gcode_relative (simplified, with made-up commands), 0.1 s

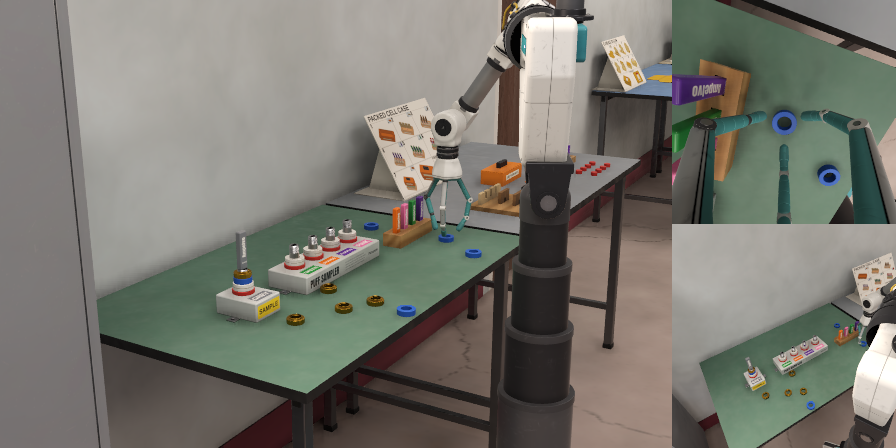R 205 -636 35, 0 0 -100, -79 62 0, 61, tips 0 -37 200, 31 18 199, -32 19 200. Base. Camera 182 1844 795, 13 -95 -29, -99 -13 -2

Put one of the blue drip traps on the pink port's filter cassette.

G91 G1 X0.2 Y0.2 Z-8.6 A0.0 B0.0 C0.0 S54.6
M100 (thumb) 0.0 5.0 0.0
M100 (index) -4.0 -1.9 0.0
M100 (middle) 4.1 -3.1 0.0
